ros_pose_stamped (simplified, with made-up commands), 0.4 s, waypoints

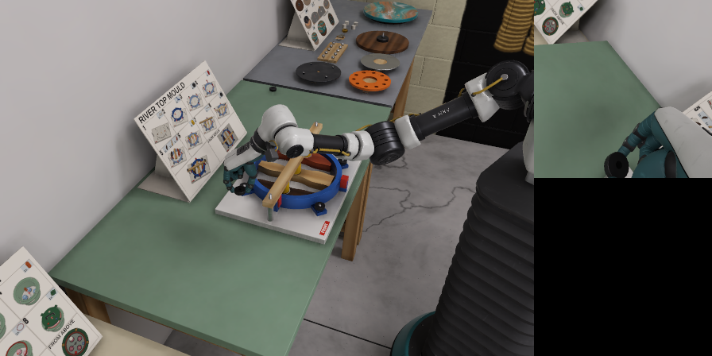R 546 -584 153, 0 0 -100, 73 -68 0, 13, tips 16 27 124, 15 65 125, 6 44 63, -10 42 56, -22 42 51. Base. Camera 1159 212 970, -53 -59 -61, -74 67 -1
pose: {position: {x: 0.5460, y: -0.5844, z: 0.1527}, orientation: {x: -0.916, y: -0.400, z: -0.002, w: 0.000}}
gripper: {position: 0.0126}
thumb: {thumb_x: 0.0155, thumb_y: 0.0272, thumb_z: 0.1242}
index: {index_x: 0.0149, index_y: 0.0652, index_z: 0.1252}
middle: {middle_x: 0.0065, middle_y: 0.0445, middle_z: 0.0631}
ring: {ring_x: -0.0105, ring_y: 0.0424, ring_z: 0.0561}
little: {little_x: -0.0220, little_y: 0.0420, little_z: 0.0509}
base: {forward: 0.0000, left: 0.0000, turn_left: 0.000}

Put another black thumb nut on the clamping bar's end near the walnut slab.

pose: {position: {x: 0.5452, y: -0.5847, z: 0.1530}, orientation: {x: -0.916, y: -0.400, z: -0.002, w: 0.000}}
gripper: {position: 0.0000}
thumb: {thumb_x: 0.0157, thumb_y: 0.0412, thumb_z: 0.1202}
index: {index_x: 0.0166, index_y: 0.0514, index_z: 0.1213}
middle: {middle_x: 0.0064, middle_y: 0.0445, middle_z: 0.0631}
ring: {ring_x: -0.0105, ring_y: 0.0432, ring_z: 0.0553}
little: {little_x: -0.0216, little_y: 0.0420, little_z: 0.0507}
base: {forward: -0.0628, left: 0.0112, turn_left: 0.000}
